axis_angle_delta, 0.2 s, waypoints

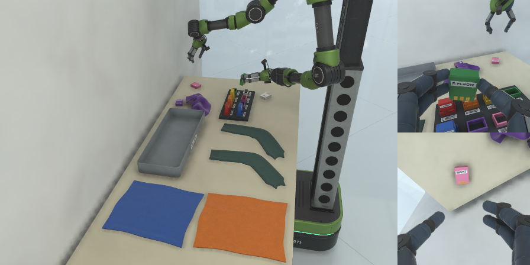R 704 -260 200, 27 -15 -95, 50 87 0, 56, tips 0 -37 146, 12 36 146, -12 36 146. L 370 -13 212, 96 -16 -24, -21 -96 -20, 37, tips 0 27 145, 12 -27 146, -12 -27 146. Base. Camera 151 1810 1080, 22 -80 -55, -97 -23 -4

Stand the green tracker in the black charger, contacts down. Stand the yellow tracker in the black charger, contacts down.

right position: 0.0 -0.1 0.0; index: 0.0 0.0 0.0
left position: 2.5 -5.3 1.5; rotation: -0.66 0.19 0.72 9.0; gripper: 2.1; thumb: 0.0 -1.1 -0.3; index: 0.0 0.9 -0.2; middle: 0.0 0.9 -0.2
base: 0.0 0.0 0.0
